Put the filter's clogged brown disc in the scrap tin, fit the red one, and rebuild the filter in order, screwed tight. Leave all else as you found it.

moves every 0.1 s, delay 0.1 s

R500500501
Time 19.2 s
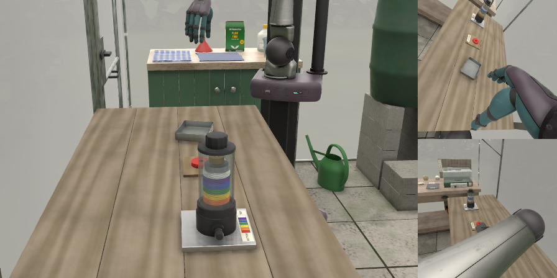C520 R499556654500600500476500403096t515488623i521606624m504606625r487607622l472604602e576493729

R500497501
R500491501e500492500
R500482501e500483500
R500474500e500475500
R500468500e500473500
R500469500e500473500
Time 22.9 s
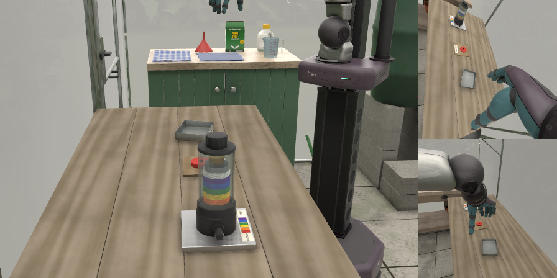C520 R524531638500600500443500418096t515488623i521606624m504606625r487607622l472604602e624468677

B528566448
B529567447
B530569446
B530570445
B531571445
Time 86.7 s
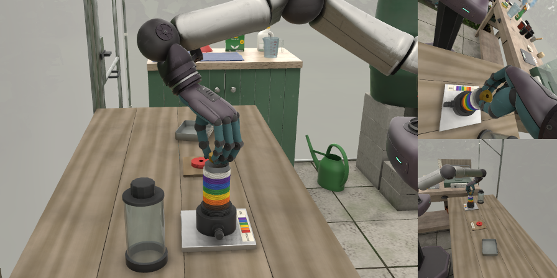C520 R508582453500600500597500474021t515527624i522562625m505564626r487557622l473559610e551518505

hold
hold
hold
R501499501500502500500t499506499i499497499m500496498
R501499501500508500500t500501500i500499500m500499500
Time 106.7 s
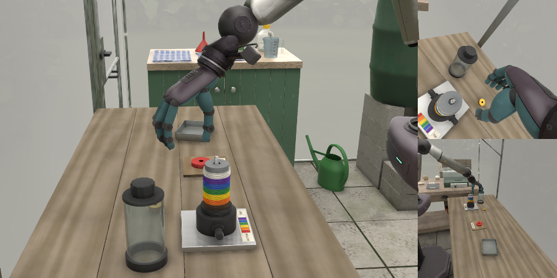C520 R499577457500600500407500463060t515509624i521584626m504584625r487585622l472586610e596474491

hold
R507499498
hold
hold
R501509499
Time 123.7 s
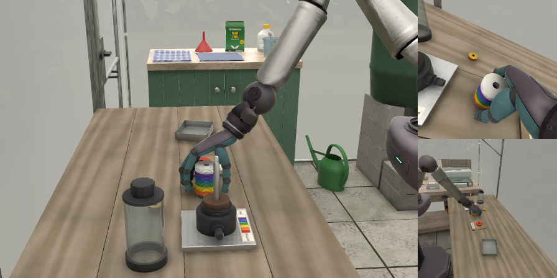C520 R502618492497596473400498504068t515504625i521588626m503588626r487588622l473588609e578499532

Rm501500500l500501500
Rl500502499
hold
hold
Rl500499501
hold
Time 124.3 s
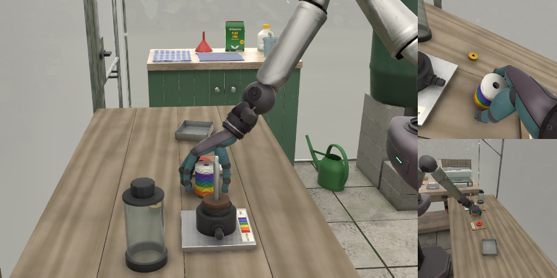C520 R502618492497596473400498504068t515505625i521588626m504588626r487589621l473590608e578499532

R501499499l500499501
Rl500501500
hold
hold
R501482500500498500500
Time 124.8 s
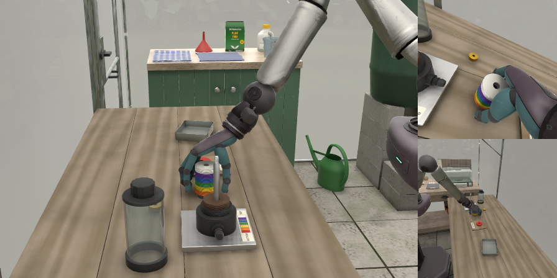C520 R502618492497596473400498504068t515505625i521588626m504588626r487589621l473590609e578499532

R501465500500496500500
R500450500500494500500
R501447500500493500500
R500447500500493500500
R501448501500493500500
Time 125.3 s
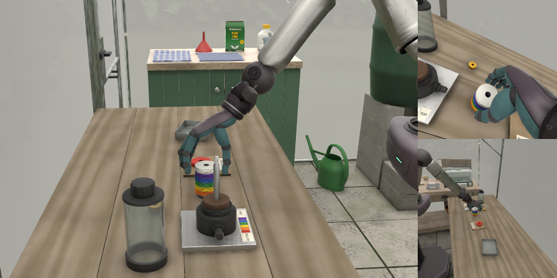C520 R502600492499596473400497496068t515505625i521588626m504588626r487589621l473590609e589488528

R501449499500493500500
R501451496499493500500
R502456489499493500500
R503462480498493499500t500493500i500507500m500507500r500507500l500506498
R505472465497493499500t501482499i500517499m500518500r500515500l500510496
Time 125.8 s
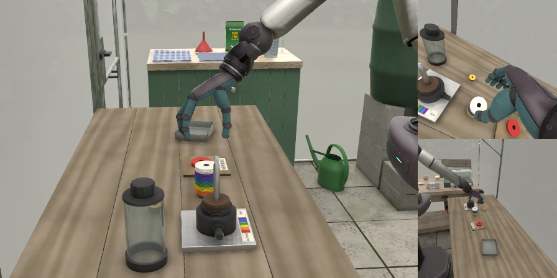C520 R502581490501596473401497487068t515505625i521589626m504589626r487589621l473591609e600481523

R507480451496493498500l500509496
R508487440495493498500r500508500l499508496
R509492435495493497500r500505500l499506497
R510494433494493497500t500499500
R510495435494493497500
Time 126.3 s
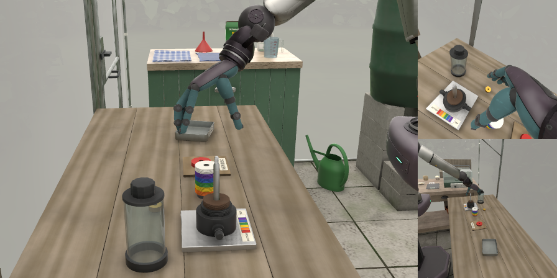C520 R505574467507594468403500477096t515488623i521604625m504606626r487606621l472603603e597478515

R507496454
hold
hold
hold
hold
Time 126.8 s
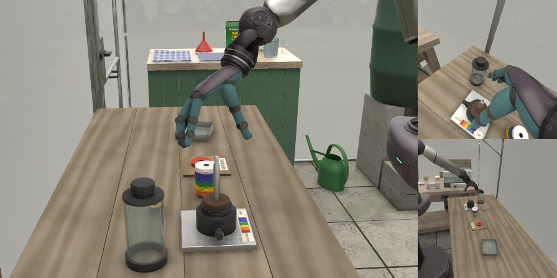C520 R507573452511593464404500472096t515488623i521604625m504606626r487607621l472604602e595478512

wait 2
Rm500499500
Ri498502499m500482499r500491501l500499501
Ri496502499m500455486r500462497l502480507
Ri495502499m501444462r502438471l506449498
Ri496502499m502462455r503447452l507439471
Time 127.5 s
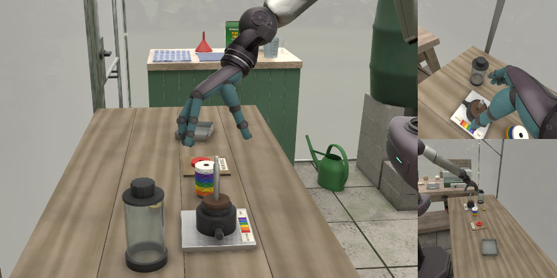C520 R507573452511593464404500472085t515488623i518605624m504571618r487579621l473591608e595478512

Rm502484469r502475452l504460453
Ri499500500l501487463
Rm500498493r500500491l500500483
Rm500499495r500501497
R502504501t500512502i500489502l501501497
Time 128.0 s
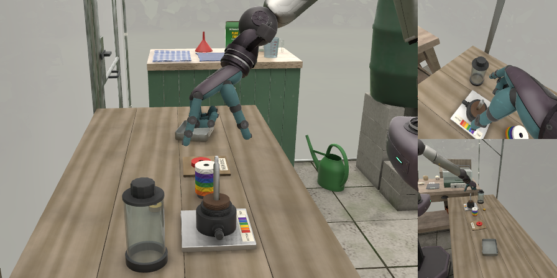C520 R507573452511593464404500472072t515487623i515606624m506544576r490540568l478538562e595478512

R502513501500500501500r500500499
R502524501t500514501i500487501
R502534501t500505500i500496500
R502541501t500503500i500496500m500500499r500500499l500500499
R502544500t500502500i500497500m500501500l501500500
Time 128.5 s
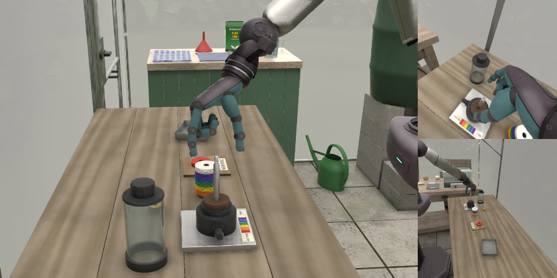C520 R507582453510593464404500472050t515502625i515591626m506543574r490540566l479539560e589483516

R501544501
R501545500t500502500i500497500m500500501
R501540500t500502500
R501533501i500498500
R501522501t500507500i500492500m500500497r500500498l500500498
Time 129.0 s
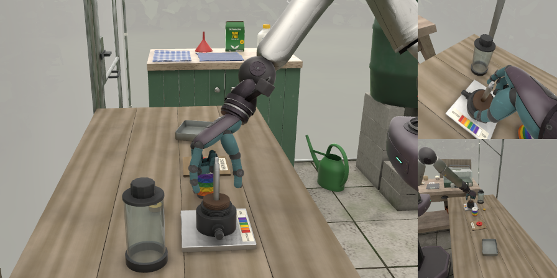C520 R507601453510593464404500472045t515505625i515587626m506544575r490540566l479539559e577493521

Rt500499500i500499500m500500499r500500501l499500500
Rt500506500i500495500m500500499r500500499l500500499
R501500500t500498500i500505500m500500502r500500501l500500501
Rt500501499i500496499
Rt500502499m500500501
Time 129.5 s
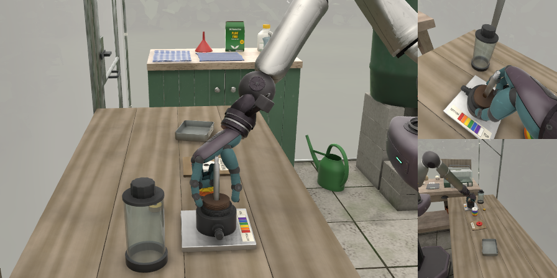C520 R507605452510593464404500472039t515509625i515582625m506544574r490540566l478539559e575495521

Ri500496500
Rt500505500i500495500
Rt500505500
Ri500495500
Rt500504500i500501500
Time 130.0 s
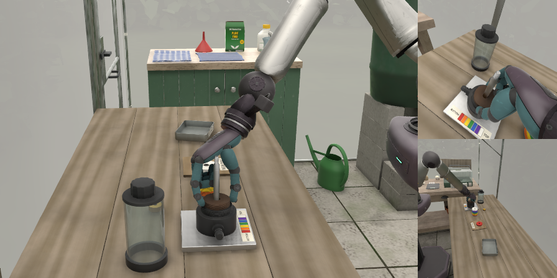C520 R507605452510593464404500472031t515515624i515578625m506544574r490540566l478539559e575495521

Rt500502500i500498500
Rt500507499i501492499m500500498r500500498l501500499
Rt500512499i501485498m500500497r500500497l501500497
Rt500513498m500500497
Rt501515498i501484497m500500497r500500497l501500497
Rm500500497r500500497
Rm500500497l500500498
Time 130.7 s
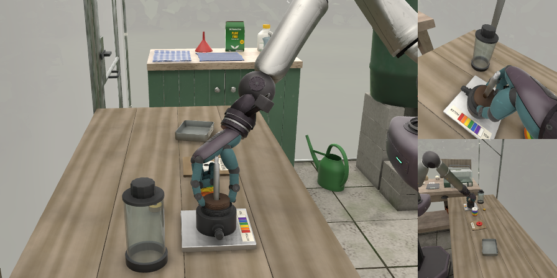C520 R507605452510593464404500472029t515516624i515576625m506544570r490540561l479539555e575495521

Rm500500497r500500497l500500498
hold
R502491501500503500500m500500497r500501497l500501498
R502475501500508500500
R502460500500513500500m500500497l500501498
R503452500500516500500
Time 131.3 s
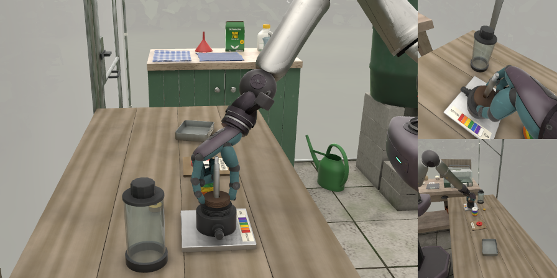C520 R507601453508593463403500477029t516516624i515576625m506544565r490540557l478540552e580489517

R503451500500517500500m500501498r500501499l500501499
R503451501500517500500
R502452502500517500500
R502454503500516500500t500514498r499502499
R501458508500516500500
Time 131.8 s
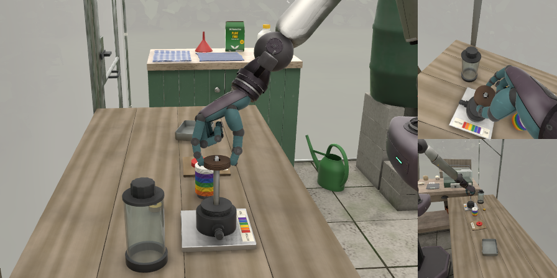C520 R507580453499593463400500502029t516516624i515576625m506545563r490541556l478541551e599473495

R500465516500516500500
R499477530500517500500
R497492547500518500500
R496505561500518500500
R494514569500517500500
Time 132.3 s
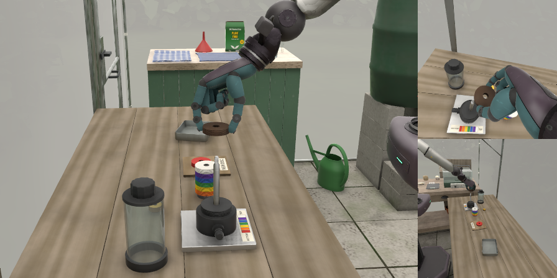C520 R506570463490593464404500527029t515516624i515576625m506545563r490543556l478541551e609470487

R495519573500517500500
R495521574501517500500
R495521574501517500500
R494520574501517500500
R494520575500517501500
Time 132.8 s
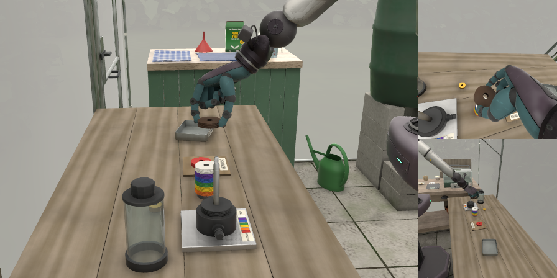C520 R503578494481593468413500550029t515516624i515576625m506545563r490543556l478541551e602472494

R495520574500517500500
R495520574500517500500
R494520573501517500500
R494520573501517501500
R494520573501517501500
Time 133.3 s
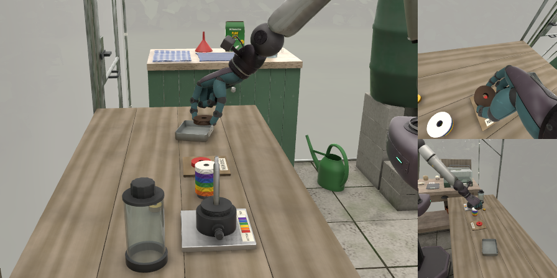C520 R500587526474593473429500570029t515516624i515576625m506545563r490543556l478541551e592477504

R495520573500517500500
R495520573500517500500
R494520572500517500500
R494520573501517500500
R494520573501517500500
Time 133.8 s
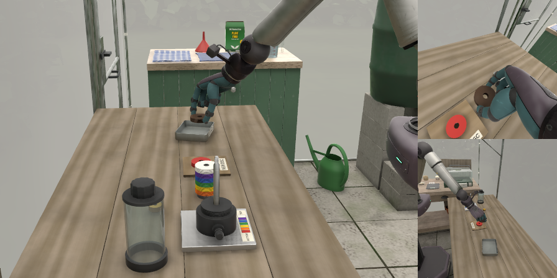C520 R497596558468593480448500586029t515516624i515576625m506545563r490543556l478541551e580487514

R494520572501517500500
R494520572500517501500
R494520571500517501500
R495516559501514500500
R497509535501509500500
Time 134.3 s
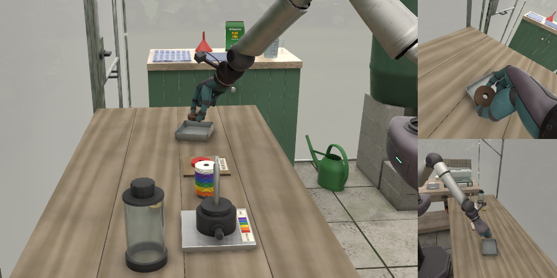C520 R494605590464593489471500596029t515516624i515576625m506545563r490543556l478541551e567502520

hold
hold
R501499499
hold
R501503500
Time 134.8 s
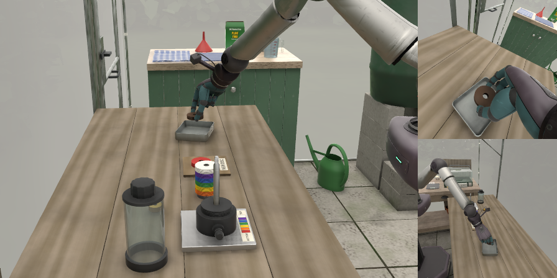C520 R493606596464593491476500597029t515516624i515576625m506545563r490543556l478541551e564505520

R501509501
R501519501t499514498
R501529501
R501531500
R501525500
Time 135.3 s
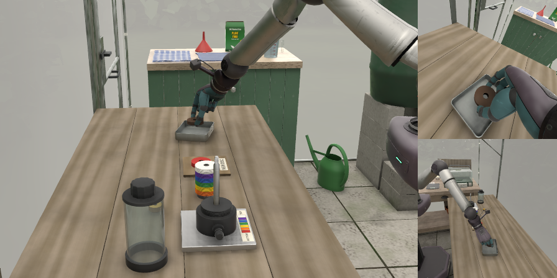C520 R493613596464593491476500597029t514516624i515576625m506545563r490543556l478541551e563509523

R501515500
hold
Rt500507499i501492499
Rt500501500i500500501
Rt500498500i500502500
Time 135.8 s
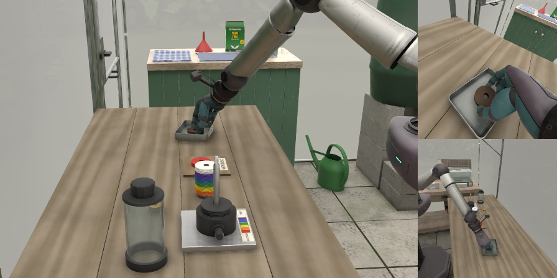C520 R493619596464593491476500597030t514516624i515576625m506545563r490543556l478541551e562512525

Rt500496500i500504500
Rt500491500i500507499m500499503r500499502l500499501
Rt500491500i500507500m500499506r501497503l501497503
Rt501492500m500500506r500498506l501498505
Ri501501500m500500506r500499504
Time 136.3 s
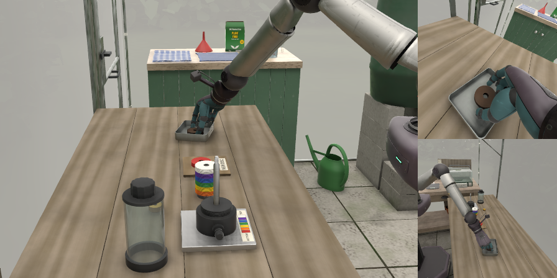C520 R493619596464593491476500597041t515508624i514585625m506544567r490541558l478539553e562512525

Rm500500505
Rm500500504r500500502l500500502
Rr500500502
Rt500501500r500500502l500500502
Rm500500501r500500502l501500502
Rt500502500r500500502
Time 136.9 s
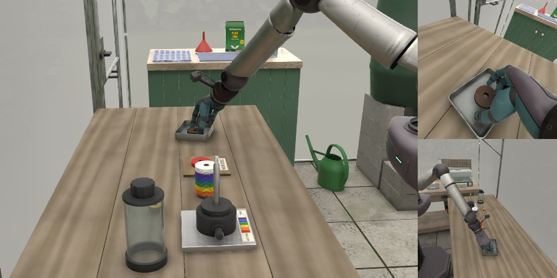C520 R493619596464593491476500597044t516505624i515585625m506544574r490540565l479539559e562512525

Rt499503500r500500502
Rt499503500l500500501
R501490499500496500500t499503500
R501474500500488500500
R501462496500481500500
R503461487500477501500
R503471471500476501500t500498500i499502500
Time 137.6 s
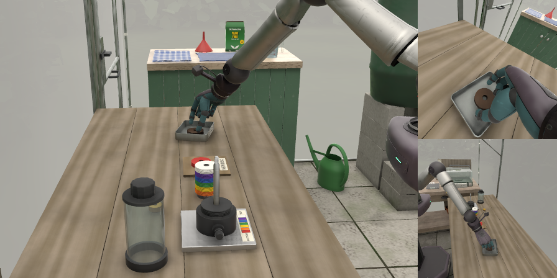C520 R493611595466593486463500593041t515509624i515585625m506544574r490540566l478539560e573504533

R504483456500476501500
R504493444500476500500i500502500
R506500436500476500500
R506503432500476500500
R507504431499476500500
